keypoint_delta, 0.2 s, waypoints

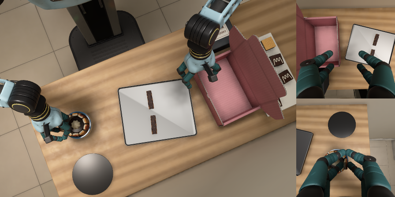R -274 929 12, 17 90 -41, -92 0 -39, 0, tips 19 -6 130, 19 7 130, -19 11 132, -19 -11 132. L 165 876 188, 12 94 -31, -93 0 -37, 60, tips 19 38 131, 19 -38 131, -19 -38 131, -19 37 131. Base. Camera 1060, 1 99 13, 100 -1 0

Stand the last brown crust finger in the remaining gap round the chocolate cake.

R503508502t500502499i500497499m500493498r500507498 L500500500496500499504500502t500500500i500500500m500500500r500500500 B500500500
